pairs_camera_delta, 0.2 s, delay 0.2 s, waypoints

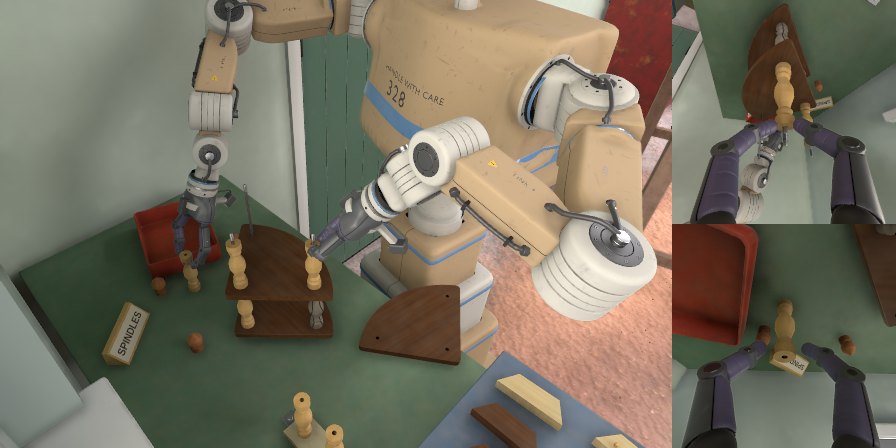R -308 65 998, -30 88 37, 70 47 -55, 40, tips 0 -29 146, 0 28 146. L -28 32 803, -59 41 70, -40 60 -69, 17, tips 0 19 143, 0 -15 143. Base. Camera 802, 0 -75 -66

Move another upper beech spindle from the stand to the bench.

R: position x=+0 y=+0 z=+0 rotation rx=+0.2 ry=-0.7 rz=-0.6 grip=+1 thumb thumb_x=+0 thumb_y=-1 thumb_z=+0 index index_x=+0 index_y=+1 index_z=+0 | L: position x=-6 y=+6 z=+8 rotation rx=+0.4 ry=-0.6 rz=+0.1 grip=+22 thumb thumb_x=+0 thumb_y=+9 thumb_z=+3 index index_x=+0 index_y=-12 index_z=+4 | base forward=+0 left=+0 turn_left=+0.0
